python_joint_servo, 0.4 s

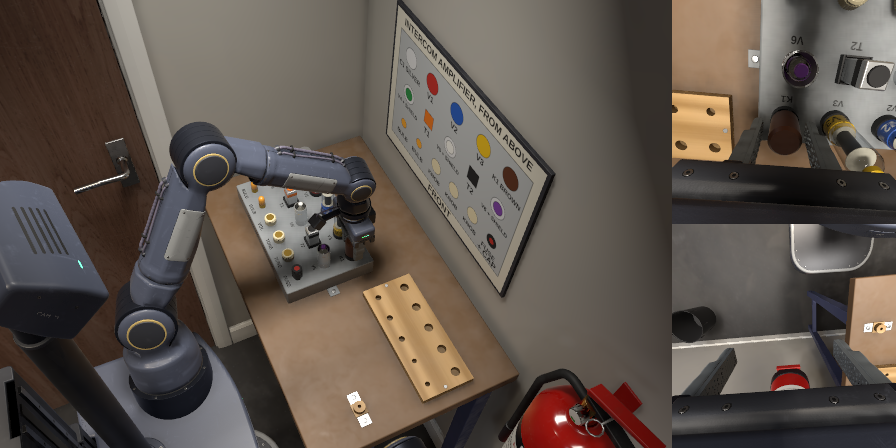R joints -19 -7 -18 108 -22 80 4, 329 -300 222, 1 0 -100, -3 100 0, 110. L joints -7 32 -13 88 -16 60 6, 509 261 82, 0 0 -100, -3 100 0, 46. Torso joints 496. Camera 166 -464 1224, 23 56 -80, 92 -39 0
right.servo_j([-0.339, -0.126, -0.318, 1.877, -0.391, 1.400, 0.065])
right.gripper.move(0.110)
left.servo_j([-0.120, 0.559, -0.219, 1.542, -0.275, 1.041, 0.102])
left.gripper.move(0.046)
torso.move(0.496)

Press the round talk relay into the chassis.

right.servo_j([-0.339, -0.126, -0.318, 1.878, -0.391, 1.399, 0.065])
left.servo_j([-0.132, 0.534, -0.218, 1.520, -0.274, 1.091, 0.101])
